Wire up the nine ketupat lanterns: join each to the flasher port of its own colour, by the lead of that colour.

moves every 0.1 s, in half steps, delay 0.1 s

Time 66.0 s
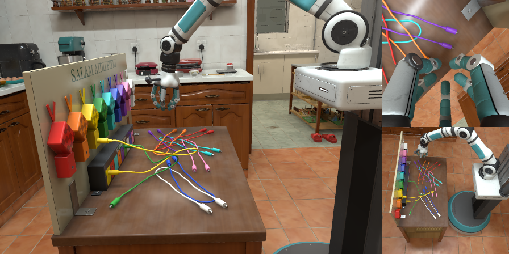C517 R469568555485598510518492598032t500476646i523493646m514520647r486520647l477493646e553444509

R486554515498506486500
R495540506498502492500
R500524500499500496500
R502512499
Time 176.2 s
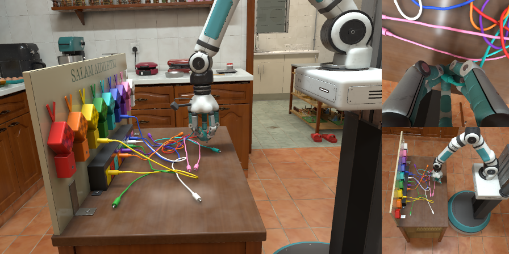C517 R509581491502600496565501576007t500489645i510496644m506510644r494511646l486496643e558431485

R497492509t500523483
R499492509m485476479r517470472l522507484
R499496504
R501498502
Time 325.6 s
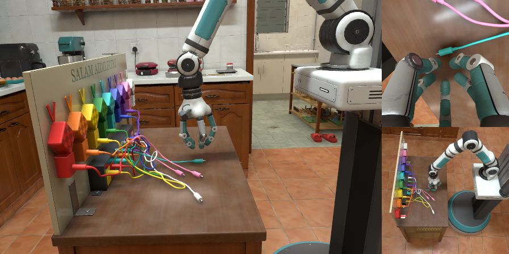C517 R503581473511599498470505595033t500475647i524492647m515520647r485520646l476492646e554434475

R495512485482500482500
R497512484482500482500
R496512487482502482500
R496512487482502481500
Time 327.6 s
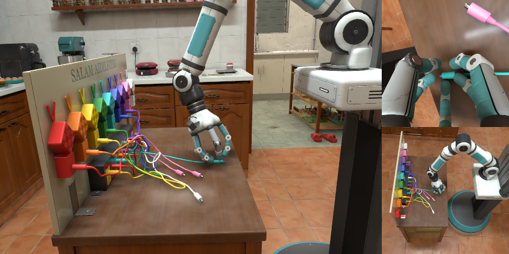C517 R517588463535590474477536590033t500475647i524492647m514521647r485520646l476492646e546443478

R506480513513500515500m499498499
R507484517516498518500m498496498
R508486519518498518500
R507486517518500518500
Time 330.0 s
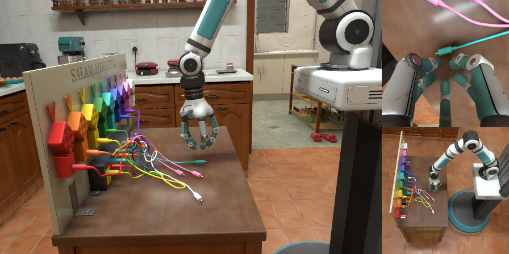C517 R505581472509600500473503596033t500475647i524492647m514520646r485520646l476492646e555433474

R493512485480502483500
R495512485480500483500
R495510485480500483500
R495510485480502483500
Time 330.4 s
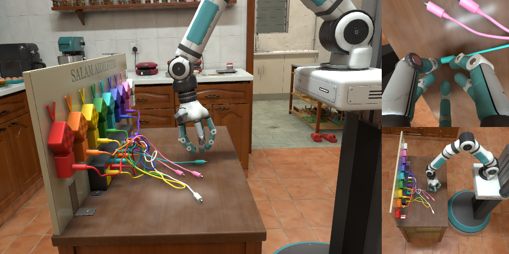C517 R504583469520597487475518595033t500475647i524492647m514520646r485520646l476492646e549439477

R496512487480502483500
R496514487482500482500
R498516492488500489500
R501518498
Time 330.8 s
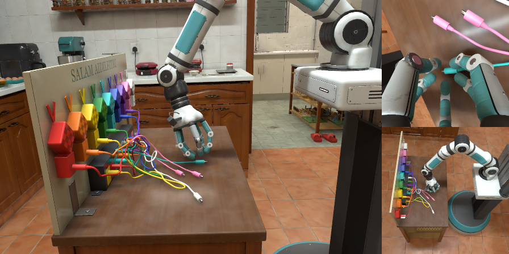C517 R503586465533591474479534592033t500475647i524492647m514520646r485520646l476492646e543447479

R502514501
R502508501
R513504500
R524502497m501503502
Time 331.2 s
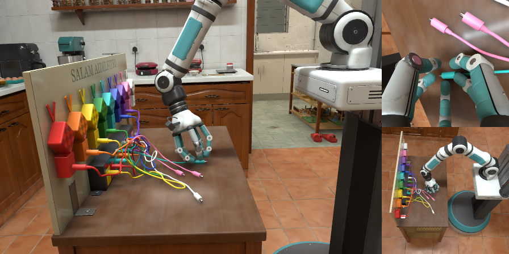C517 R503589464534590472480536591031t500475647i524492647m514518645r485520646l476492646e541450479

R538500493
R548500492m502505503
R553500490
R553502490m502505503
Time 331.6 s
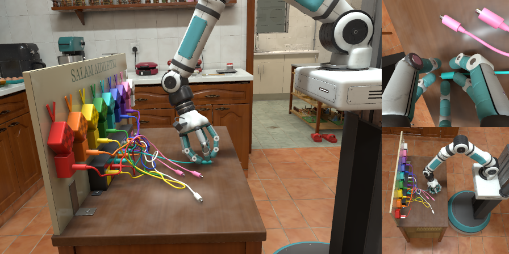C517 R509589463534590472480536591031t500475647i524492647m513517645r485520646l476492646e543447479

R545502490m502506503
R534500494
R518488499m503507504
R509476501502500499500m503507504
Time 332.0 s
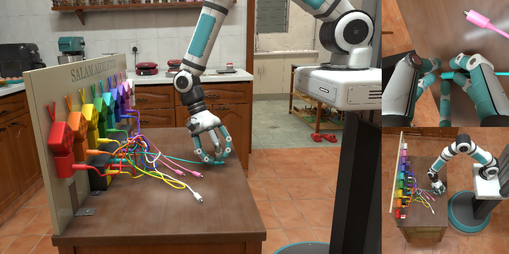C517 R518589461534590472480536591031t500475647i524492647m513518645r485520646l476492646e545443478

R506476506509500508500m502505502
R508480512515500514500m499498499
R507484517518498518500m499496498
R507484517518498518500
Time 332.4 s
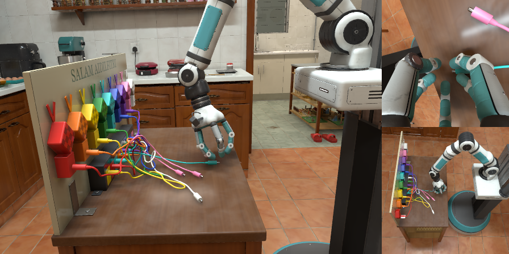C517 R519585462529593478478529593036t500475647i524492647m516524649r485520646l476492646e551437476

R507486517518500518500m499498499
R508486519518500518500m499499499
R508486519520498517500
R507486517518498518500
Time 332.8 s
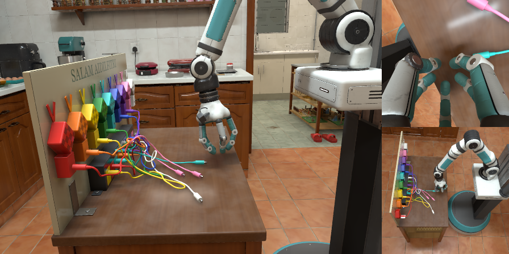C517 R520582466517598491475513596033t500475647i524492647m515520647r485520646l476492646e558431474

R505492509510500512500
R503496503
hold
hold
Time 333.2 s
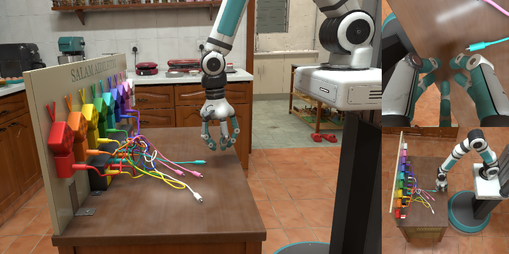C517 R520580468508600499474503596033t500475647i524492647m514520646r485520646l476492646e562428473

R490498503
R477498507
R459500510502502499500
R447500510502504499500
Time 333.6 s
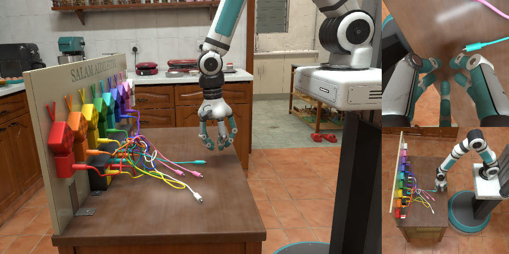C517 R518580469509600499474503596033t500475647i524492647m514520646r485520646l476492646e561428473

R449498509
R457498509500502500500
R473498508
R485498507
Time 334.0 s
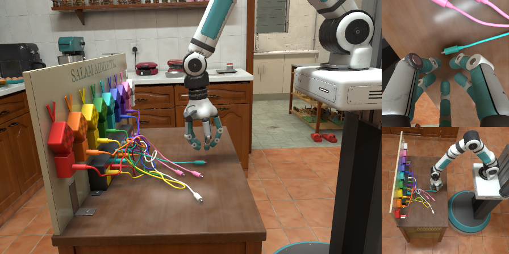C517 R507581471509600500476503597033t500475647i524492647m514520646r485520646l476492646e556432474

hold
hold
hold
R498508494499500498500
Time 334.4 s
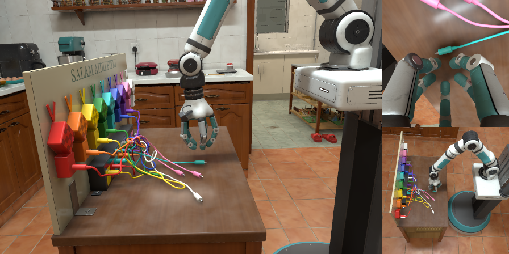C517 R505581471509600500476502597033t500475647i524492647m514520646r485520646l476492646e555433474

R495518485499500496500
R492528481498500494500
R495534483498500492500
R496532487498500494500
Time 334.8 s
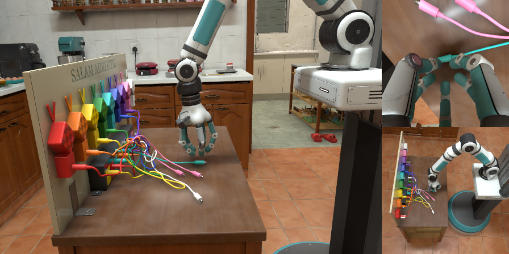C517 R503585468513599499476504597033t500475647i524492647m514520646r485520646l476492646e551437473

R498526492
R501520498
R502516501501500502500
R502510501500500508500
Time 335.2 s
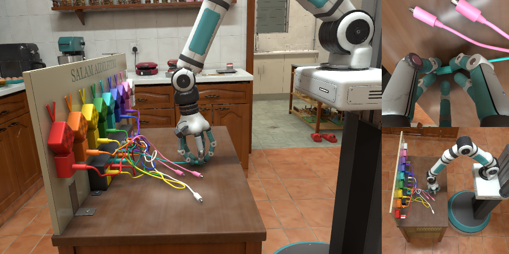C517 R503591466515599499476505597033t500475647i524492647m514520646r485520646l476492646e547442471

R504506501500500515500l501500500
R505504503500500515500
R507502502502500512500
Rl501501500
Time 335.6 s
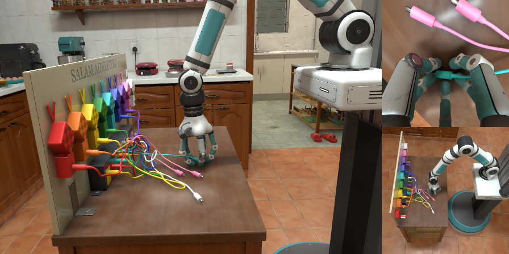C517 R503593466506600499476502597033t500475647i523492647m514520646r485520646l476492646e548441471

hold
hold
R501500502t500503500i497501500m498498500r502498500l499500500
Rt500505500i495501500m497496500r503497500
R502500501t500505500r503496500
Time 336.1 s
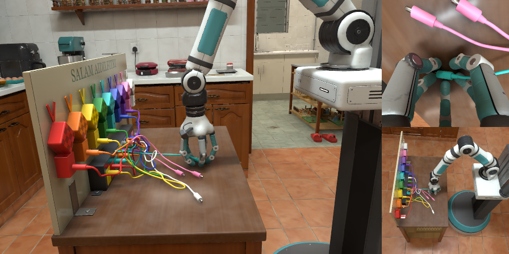C517 R503593466504600500476501597032t500476647i523493646m514519646r486520646l477492646e548440471

R507500502t500505500i495501500m497496500r503496500
R507496502t500505500i495502500m497496500r503496500
R505492503t500505500m497496500r503496500
R502486501t500505500i495502500m497496500r503496500
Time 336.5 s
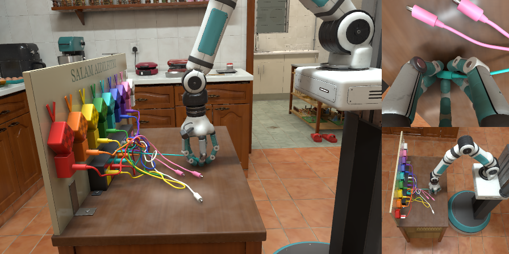C517 R504593466504600500476501597020t500482647i517494647m511515647r489515647l476492646e549440471

R499484502t500505500i500500499m501500500r503496500
R496482501t500505500r503496500
R492484502t500500499
R490484503t500503498i493503498m496493497r502495497l504501499
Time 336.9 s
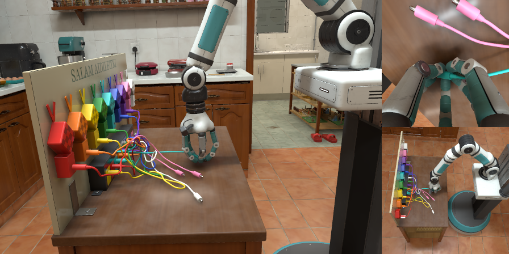C517 R504590466504600500476501597014t500487647i516494646m510515647r492512647l476492646e550438471

R489484503t500507495i489504495m493489494r505491493l509502496
R488482502t500509496i488505495m492489494r506490493l510503496
R490480501t500509496i491503496m495493496
R492476502t500508496i493503497r506491494l503501499
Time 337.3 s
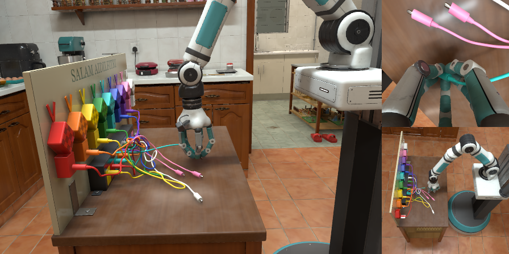C517 R501587466504600500476501597009t500487646i512496645m507510645r492510646l481494644e551437471

R493474504i493502496m497494497l502501499
R497482503
R501492502
hold
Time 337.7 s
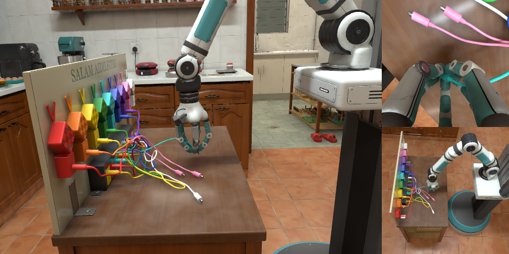C517 R499582467504600500476501597009t500488647i511496646m507510646r492511646l482494644e553435471

hold
R502484501499498504500t500517489i482506488m490485489r513481484l513504493
R502470501499492509500t500527479i469510473m482474474r521470469l527509481
R501456502498474515500t500533471i462512461m477468462r525465456l534511470
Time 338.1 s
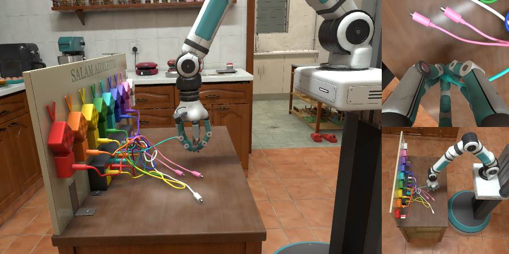C517 R499580466502600500475501597007t500488646i510496645m506509645r493510646l483494644e554434472

R499452504500454521500i464511463m478469464l534511470
R497450505504438528500i465510466m479470467
R493452504507428531500t500530475i466511465m480473470r522464460l535509470
R487458506512424532500m479470464
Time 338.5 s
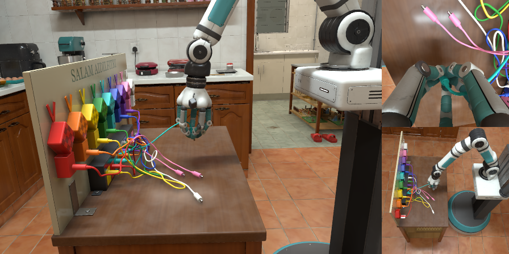C517 R498570467485599499441492581003t500491644i507498642m504506643r495511645l483496644e564426472

R483464507516426533500
R481474508519434528500
R481480508520444523500
R480484508522448523500
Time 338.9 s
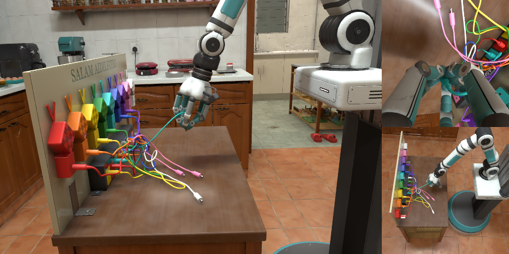C517 R493563468465594498413469539003t500491645i507497642m504507643r495510645l483495644e573421474

R474486510527442525500
R466488510533434527500
R466490512535440525500
R471492513532452522500
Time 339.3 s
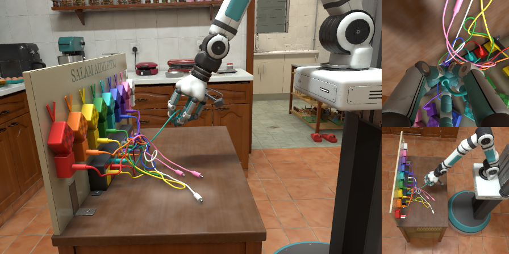C517 R486561469449586497415449490003t500491645i507497642m504507643r495510645l483495644e573421474

R472494513532454522500
R468496512538452522500r522464459l534510470
R464498511545448524500
R460498512552444526500
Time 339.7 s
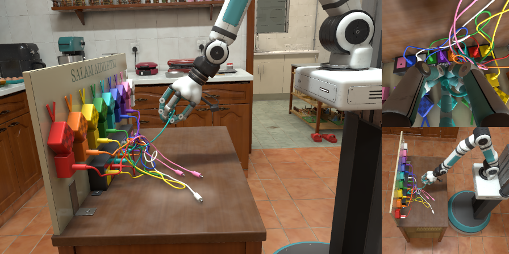C517 R478559472437577499434445448003t500491645i507497642m504507643r495510645l483495644e570422475

R460498512558444526500
R460498512562446525500
R462498512564448526500
R466500510568450525500
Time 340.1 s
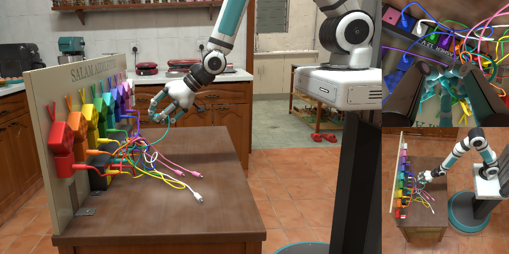C517 R469559474423564500474469409003t500491645i507497642m504507643r495510645l483495644e563427475

R467500508570452525500
R452506506564460524500
R433516506553470524500
R430520505537482518500
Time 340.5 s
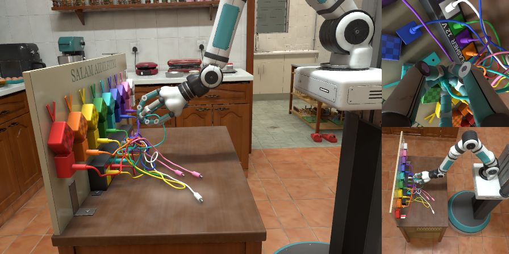C517 R458560476413549501507515401003t500491645i506497642m504507643r495510645l483495644e554434476

R442516503518492511500
R461508502504498507500r523465460l536510467
R477504501
R490502501
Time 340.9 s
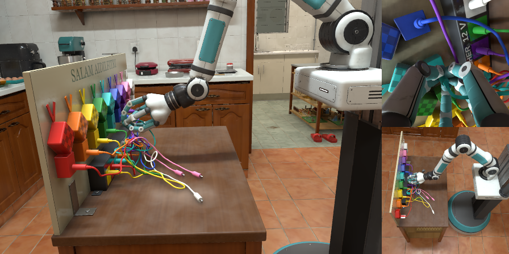C517 R446563476409542502511528405003t500491645i507497642m504507643r495511645l483495644e545443476

hold
hold
hold
R499498502500500506500
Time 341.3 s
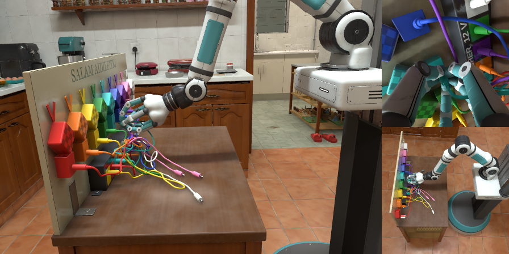C517 R445563476409542502511528405003t500491645i507497642m504507643r495511645l483495644e544444476

R495500504500498515500
R491500505501498516500
R491500505500498515500
R494502502500498513500
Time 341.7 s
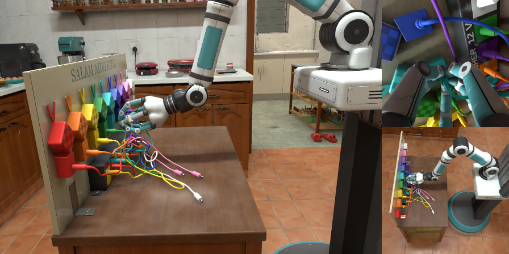C517 R444563476406533501510529405003t500491645i507497642m504507643r495511645l483495644e542448476

R494500502
R492498500
R490498501
R490498501
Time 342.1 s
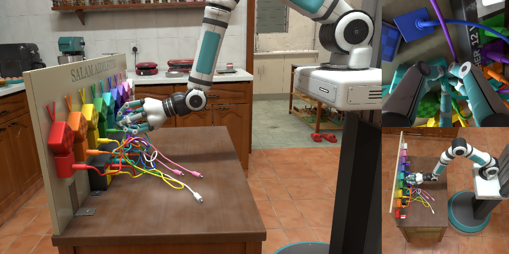C517 R442564476404529500509530405003t500491645i507497642m504507643r495511645l483495644e540450476

R488496502
R488496502
R490496501
hold
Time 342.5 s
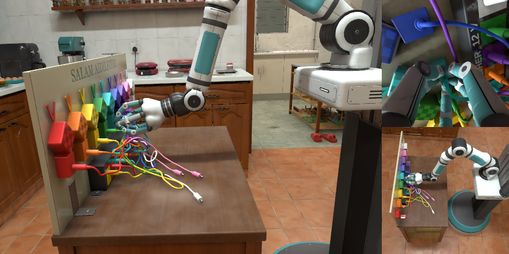C517 R441564476405530500509530405003t500491644i507497642m504507643r495511645l483496643e540451476

hold
R496498501t500526479i469510470m481473469r521468465l533509472
R501498502t500512490i484506487m490486486r511481483l521505487
Rt500495499i506499501m503504500r498499498l503500499
R502498501499500502500t500488502i514496504m508511504r492507502l496498503
R506496500499500511500t500488503i515496505m509513505r491508503
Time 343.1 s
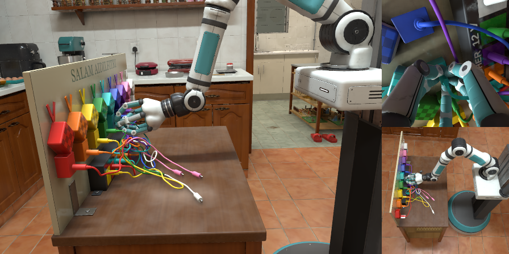C517 R441564476404529500509530405006t500488644i508497642m506507643r495511644l483495644e539451476

R510498499501500516500t500492502i514496504m508512504r491508502l495498503
R512496498500500521500t500498501i511495503m506510503r497503501
R512496498500500521500i508496502m504508502l499500500
R508498500500500513500i505496502r502499500
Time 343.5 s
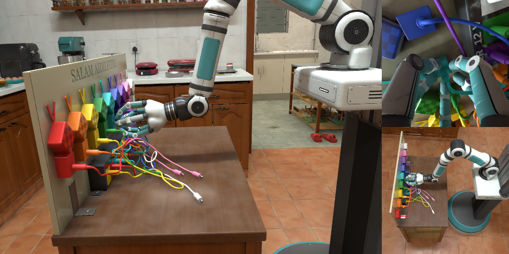C517 R443563476402519500506530405030t500477647i522494646m514518646r486519647l479493647e537455476

R504498501
Ri501497501m500504501
Ri500498501m499503501
Ri498498500m499502501
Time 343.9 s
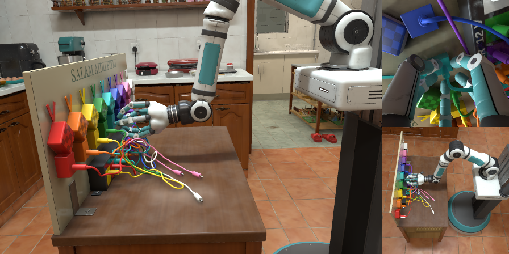C517 R444563476401514500504531405030t500478647i525492648m515520647r487518647l479494646e536457476

Rm498501501
Rt500501500i498499500m499501500r500499500
R501498502t500505499i495502499m497497499r502496500l504501500
R501496502t500506500i494503499m496494499r503496500
Rt500505500i494503499r503496500l505501500
R498496501t500505500i495502500m498495500r503496500l505501500
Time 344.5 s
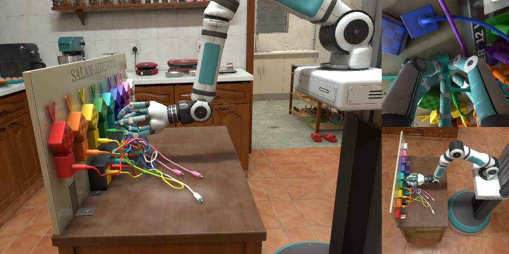C517 R444563476401514500504531405021t500483647i519493647m511517647r489515647l482494647e536457476

Rt500505500i495502500m498495500r503496500l505501500
Rt500505500i495502500m497495500r503496500l505502500
R501498502t500499500i495502500m497495500r503495500l505502500
R499498502i499500500m499499500r503495500l505502500
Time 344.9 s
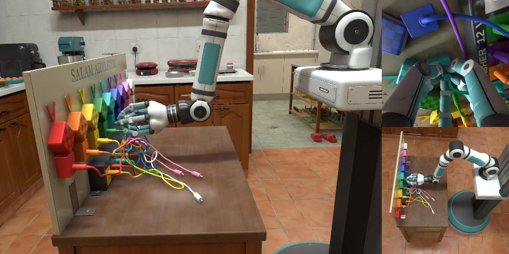C517 R443563476401514500504531405011t500487647i514495647m509512647r492511647l487496647e536457476

Rr501499499l506502499
Rt500503498i495502497m497495497r503496497l504501497
Rt500518490i475508484m485480484r514480483l522507484
Rt500529480i461513467m477468467r523468467l535512467
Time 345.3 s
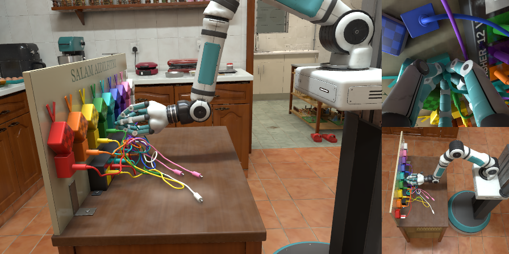C517 R443563476401514500504531405009t500486646i514495647m508511647r493509647l490496647e536457476

Rt500529478i460513462m476467463r524467462l538512463
R498498501r524468463l537512464
R492498500
R486498502t500530476i458514458m476465459r525466459l538513460
R480498502t500531474i457514455m475464456r525465456l540513457
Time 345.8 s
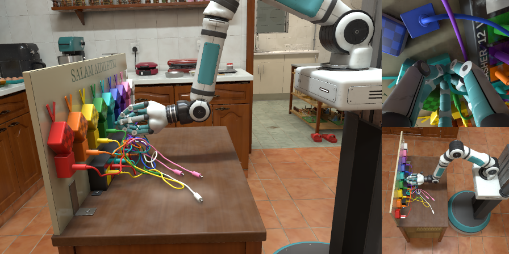C517 R443562476401514500504531405005t500489645i512496647m506510646r494508646l491497645e536457476

R477498501
R475500501
R477500501
hold
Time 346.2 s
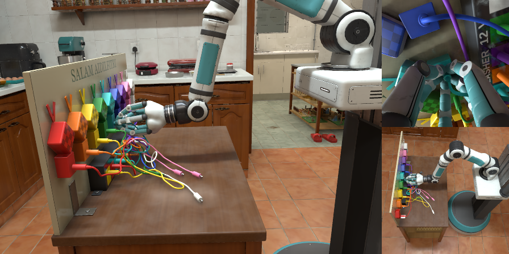C517 R441562476401514500504531405005t500489645i512496646m506510646r494507646l491498645e536458476

hold
R490498501
R501498502t500525480i463512465m478468465r522470465l534511466
R505498503t500509492i482506485m490485486r510487486l514504487
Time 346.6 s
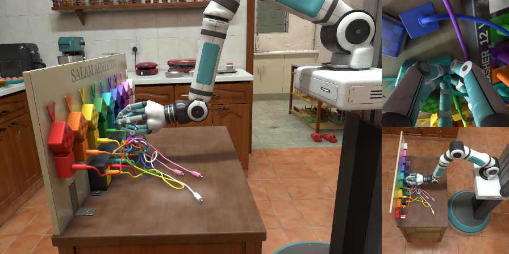C517 R441562476401514500504531405005t500489645i512496646m506510646r494507646l491498645e536457476

R509498501t500491500i505498498m505504498r495507498l492497499
R509496501t500487502i511497501m509510501r492512501l486495502
Rt500486502i513497501m510512501r491514502l484495502
Rt500492502i512496502m508512503r493510503l489496503
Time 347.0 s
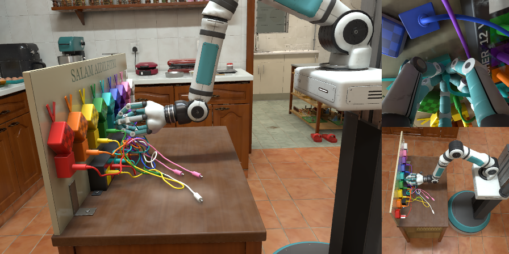C517 R442562476401514500504531405015t500482645i515495645m509512644r491512644l486495644e536457476

Rt500498501i509497501m506509502r497504501l496499501
Rt500501500r500500501
Rm502505501r501499500
Ri501498501m500503501l501500500
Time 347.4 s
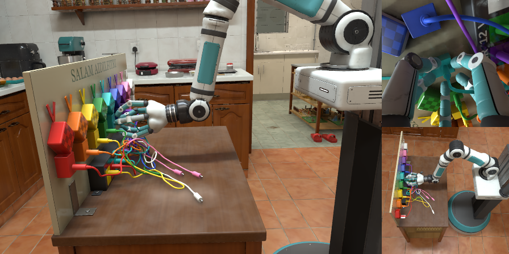C517 R442562476401514500504531405036t500475647i527492646m517522647r485521647l476492647e536456476

hold
Ri499499501m498502501
Ri499499500m498501500
R504498501i498500500m497500500
R509498501i498500500
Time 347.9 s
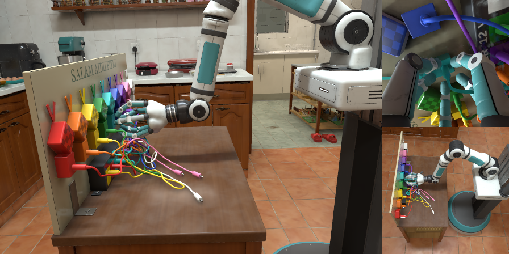C517 R442562476401514500505531405035t500476646i526491647m516522647r486520647l477492647e536456476

R519494500499502498500i498500500m498500500
R530492501498502494500m499500500
R550486499491502490500i499501500m499499500
R575480500478504484500
